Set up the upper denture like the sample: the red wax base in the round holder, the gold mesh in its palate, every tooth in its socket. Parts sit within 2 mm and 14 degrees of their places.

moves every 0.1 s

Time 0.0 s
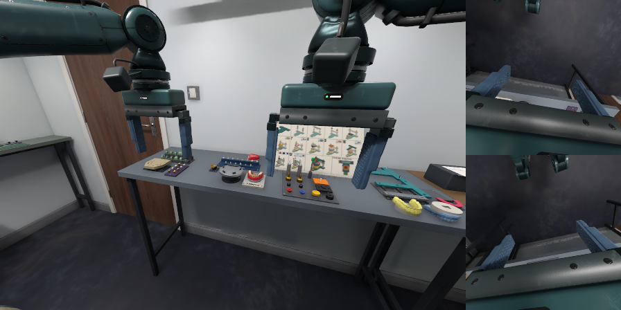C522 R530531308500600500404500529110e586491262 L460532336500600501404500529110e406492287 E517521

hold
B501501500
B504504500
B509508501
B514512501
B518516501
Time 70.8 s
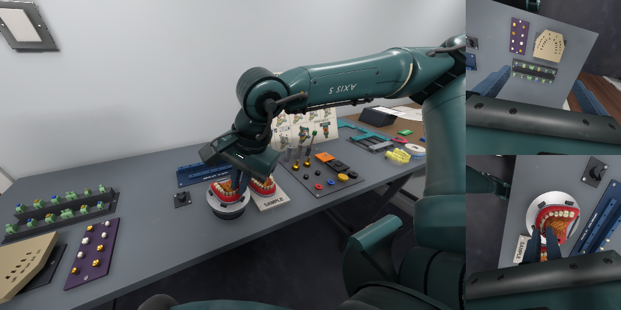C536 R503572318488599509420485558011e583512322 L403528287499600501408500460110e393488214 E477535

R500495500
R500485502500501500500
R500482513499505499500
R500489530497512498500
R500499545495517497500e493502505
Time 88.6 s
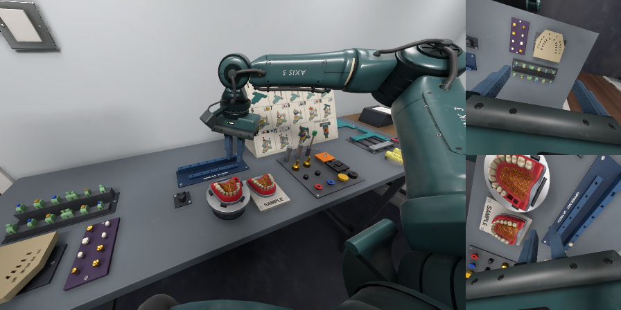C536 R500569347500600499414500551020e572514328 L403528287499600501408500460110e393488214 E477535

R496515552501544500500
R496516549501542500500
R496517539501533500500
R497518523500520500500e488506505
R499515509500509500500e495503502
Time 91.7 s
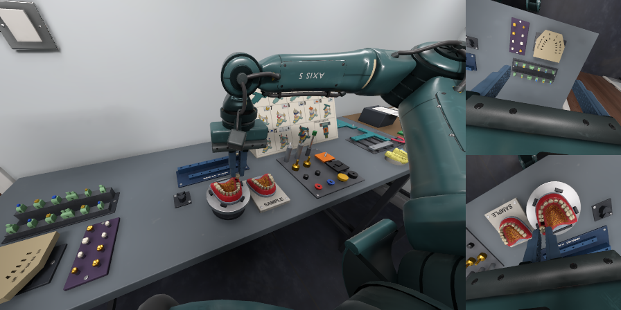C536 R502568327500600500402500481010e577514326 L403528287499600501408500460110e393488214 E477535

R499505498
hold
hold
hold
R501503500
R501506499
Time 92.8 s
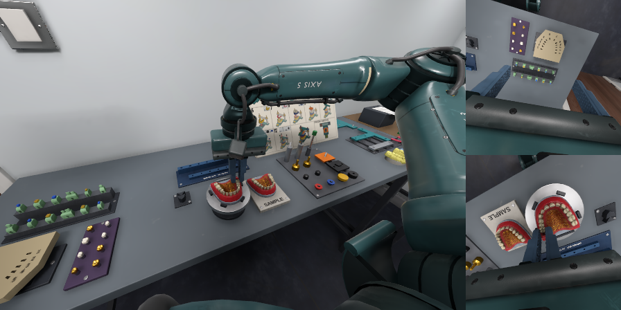C536 R502572326500600500402500481010e577516327 L403528287499600501408500460110e393488214 E477535

R499501500
hold
hold
R500501500500499500507
hold
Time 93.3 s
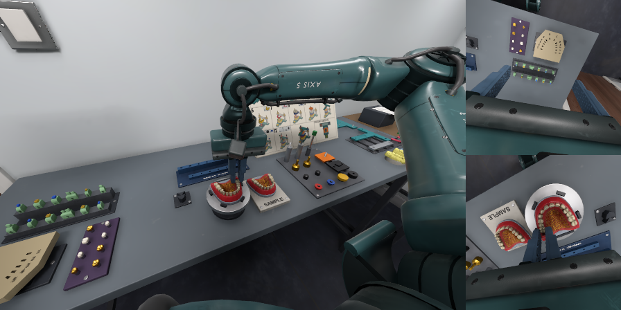C536 R502572326500600500402500481010e576516327 L403528287499600501408500460110e393488214 E477535

R500501500500500500500
hold
R500498500
R500489502500502500500
R500480507500506500500
R501485523500520500500
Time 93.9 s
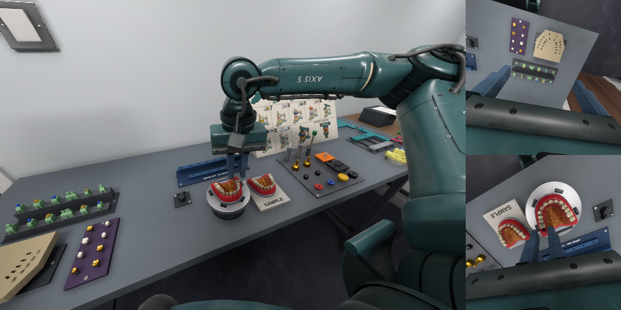C536 R502569327500600500402500483017e577514327 L403528287499600501408500460110e393488214 E477535

R503497540500535500500e499497499
R504507550500544500500
R504511552500546500500
R504513552500547500500
R504514553500547499500e487503506
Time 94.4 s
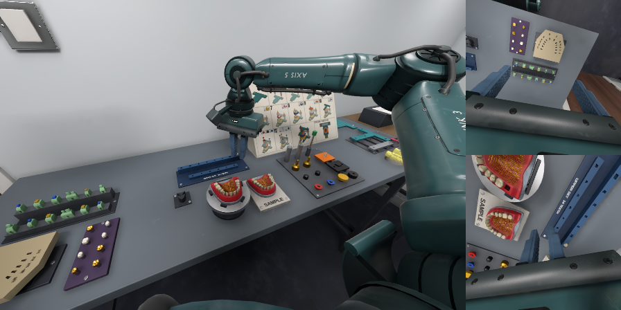C536 R504569349500600499412500548017e574516328 L403528287499600501408500460110e393488214 E477535

R503514550501544500500e485502506
R503515546501540500500
R503517531501528500500
R501517516500515500500
R500512506
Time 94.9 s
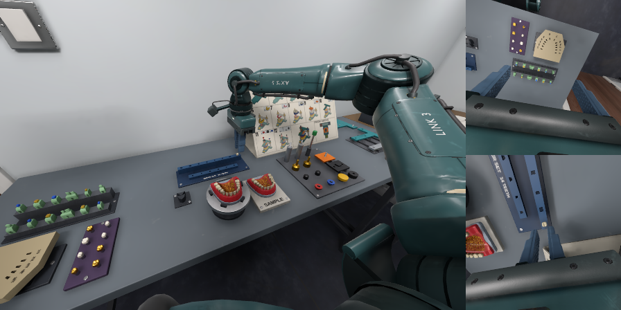C536 R505578371500600499462501592017e568518331 L403528287499600501408500460110e393488214 E477535

R500506502
R500502500
hold
hold
hold
R499506499
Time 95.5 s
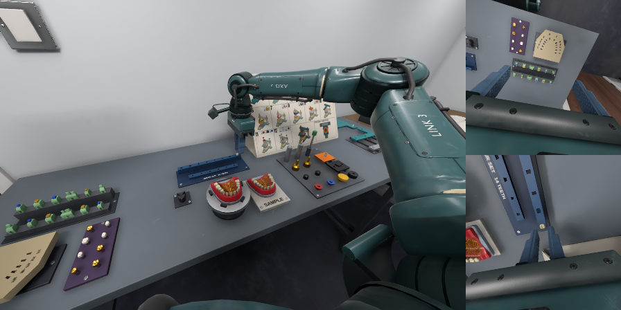C536 R505580371500600500462500593017e568519332 L403528287499600501408500460110e393488214 E477535

R499511499500500500491
R500509500
R500503500
hold
R500501500
R500493500
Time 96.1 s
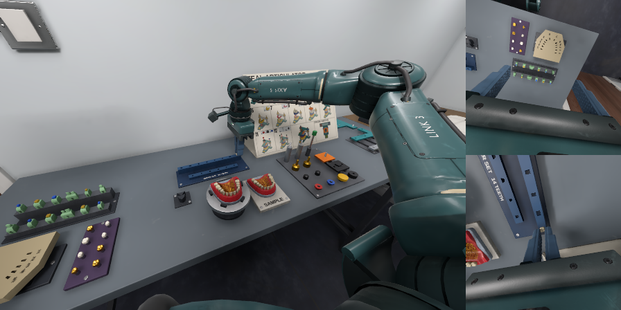C536 R505582371500600500462500593008e568520332 L403528287499600501408500460110e393488214 E477535

R500484497500497500500
R498477483501484500500
R498477468500470500500
R496481457500459500500e513490492
R496484452500453500500e512491492
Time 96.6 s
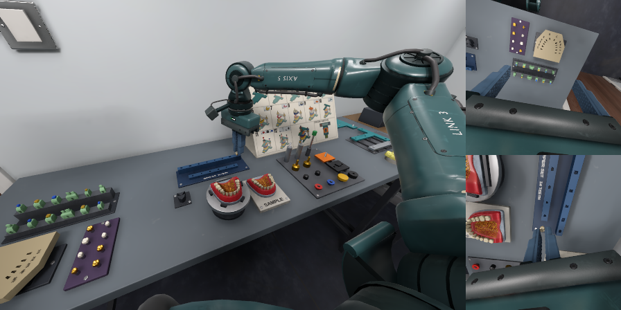C536 R504572357500600500425500566008e572516329 L403528287499600501408500460110e393488214 E477535

R495486449500450500500e509494494
R496487449500451500500e508496495
R496488451500452500500e505496496
R496491454499456499500e502497498
R497499466499467499500e499499500
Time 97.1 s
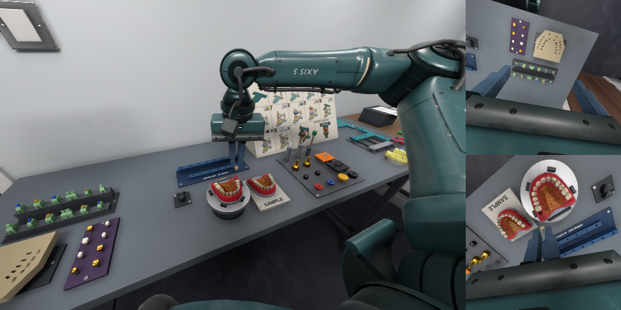C536 R502566334500600501400500494008e576514327 L403528287499600501408500460110e393488214 E477535

R498507480499480500500
R499508492499491500500
R500505498
hold
hold
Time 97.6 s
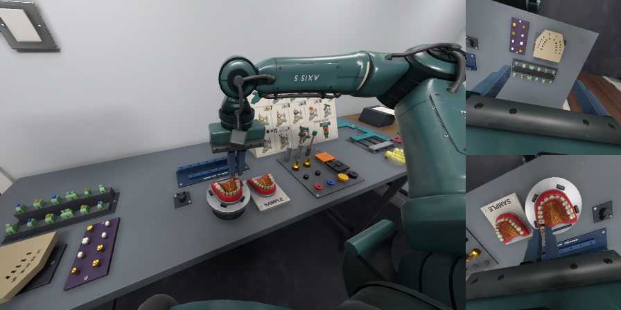C536 R501569329500600500403500476008e576515327 L403528287499600501408500460110e393488214 E477535

R500500500
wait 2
R500503500
R500505500500501500500
R500506500
R500505500
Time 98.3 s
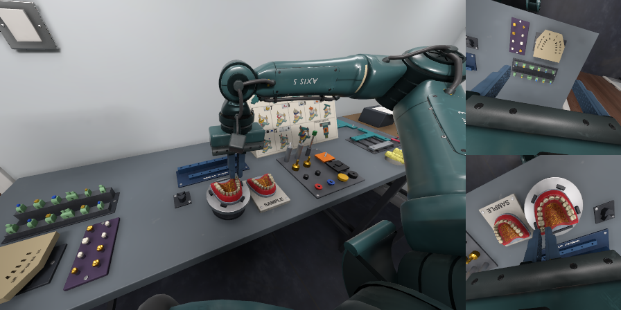C536 R501571329500600500403500477008e576515328 L403528287499600501408500460110e393488214 E477535

R500504500
R500503500
hold
hold
R500500500
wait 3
R500500500500500500507
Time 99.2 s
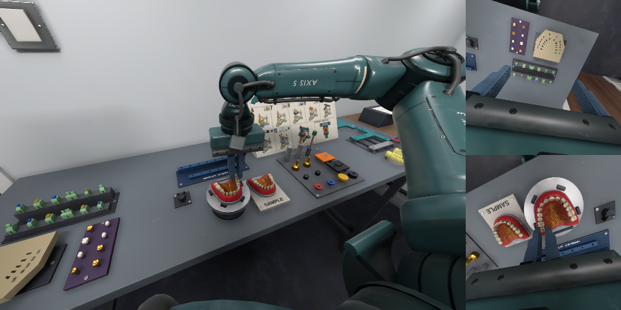C536 R501571329500600500403500477008e576516328 L403528287499600501408500460110e393488214 E477535

hold
hold
hold
R500496500
R500486500
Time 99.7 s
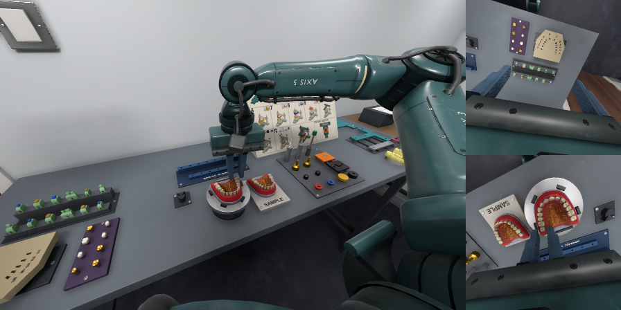C536 R501570329500600500403500477015e576515328 L403528287499600501408500460110e393488214 E477535

R500472499501500501517
R502459494
R503455491500500500523e500481490
R503462492
R502476495
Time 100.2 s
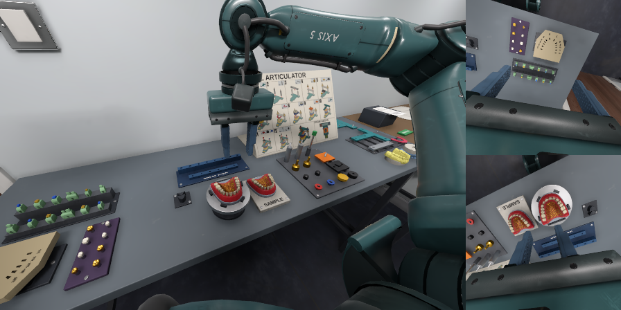C536 R503551326500600500403500477040e576508324 L403528287499600501408500460110e393488214 E477535

R501489497
hold
hold
hold
hold
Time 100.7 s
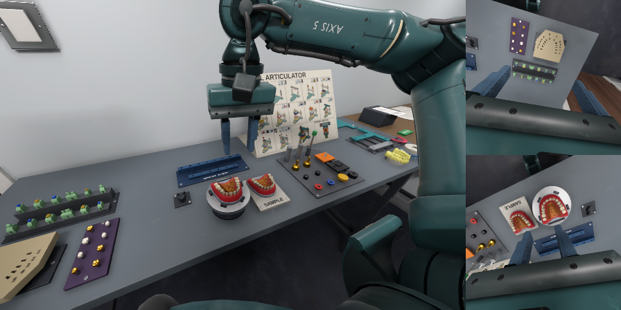C536 R503549325500600500403500477040e576507323 L403528287499600501408500460110e393488214 E477535

hold
hold
hold
hold
hold
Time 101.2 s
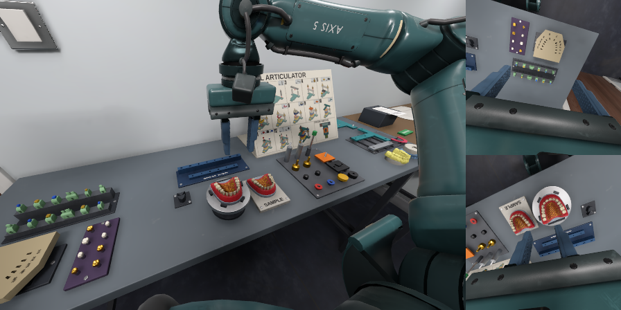C536 R503549325500600500403500477040e576507323 L403528287499600501408500460110e393488214 E477535

done
